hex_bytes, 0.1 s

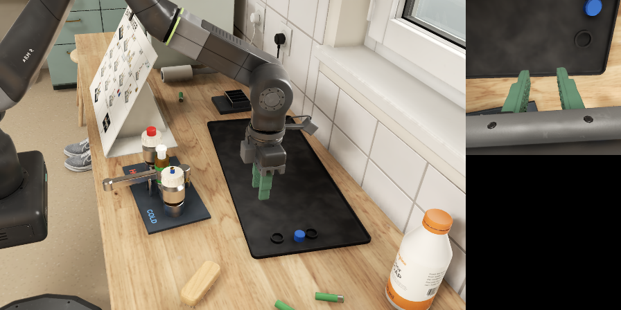R 80 576 730, -1 100 0, 27 1 -96, 32. Base. Camera 670, 2 56 83, 100 -4 0

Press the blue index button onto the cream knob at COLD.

8B38C784E80880A831B5B800800800
